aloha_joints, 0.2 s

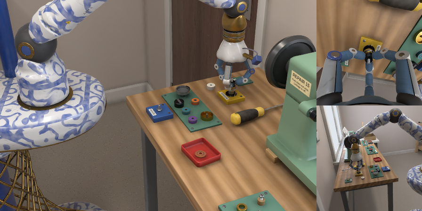R joints 22 45 33 81 -26 61 -168, 604 -14 44, 1 0 -100, -100 -5 -1, 17, tips 0 -19 132, 15 7 132, -13 7 133. Torso joints 499. Base. Camera 306 -1210 738, 6 85 -53, 100 -8 -3
[0.382, 0.792, 0.568, 1.416, -0.455, 1.058, -2.924, 0.12, 0.000, -0.019, 0.132, 0.015, 0.007, 0.132, -0.013, 0.007, 0.133, 0.499, 0.000, 0.000, 0.000]

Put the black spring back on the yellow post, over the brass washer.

[0.384, 0.786, 0.571, 1.412, -0.452, 1.068, -2.926, 0.17, 0.000, -0.024, 0.132, 0.020, 0.010, 0.132, -0.018, 0.010, 0.133, 0.499, 0.000, 0.000, 0.000]
